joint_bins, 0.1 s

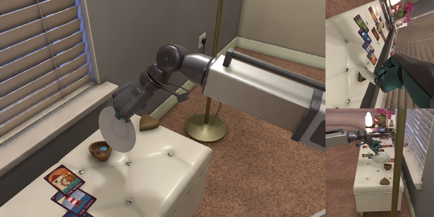R joints -14 98 195 26 -63 -89, 796 250 181, 51 -11 -85, 6 99 -9, 0, tips 15 39 121, 24 49 119, 7 50 124, -8 28 69, -16 29 62. Torso joints 201. Camera 294 622 700, 54 -57 -62, -73 -69 -1

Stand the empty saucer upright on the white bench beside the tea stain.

134 125 119 144 132 126 0 128 128 128 128 128 128 128 128 128 128 128 128 128 128 128 128
